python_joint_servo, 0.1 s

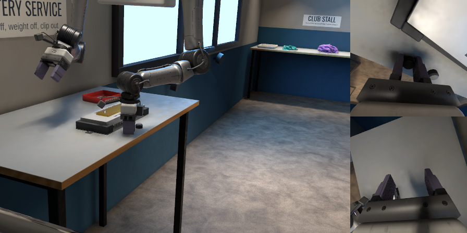R joints -3 10 -26 118 -18 -81 -141, 436 -160 193, 63 -14 -76, -22 -97 0, 70. L joints 5 12 -32 88 12 -86 137, 378 133 14, 0 0 -100, -96 -28 0, 25. Torso joints 609. Base. Camera 1587 646 442, -93 -26 -27, -29 96 5
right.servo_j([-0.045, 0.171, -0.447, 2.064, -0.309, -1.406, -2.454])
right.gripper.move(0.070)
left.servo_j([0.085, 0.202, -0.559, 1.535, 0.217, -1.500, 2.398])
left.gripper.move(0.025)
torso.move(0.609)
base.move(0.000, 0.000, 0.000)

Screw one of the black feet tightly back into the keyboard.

left.servo_j([0.083, 0.204, -0.556, 1.559, 0.218, -1.521, 2.400])
left.gripper.move(0.001)
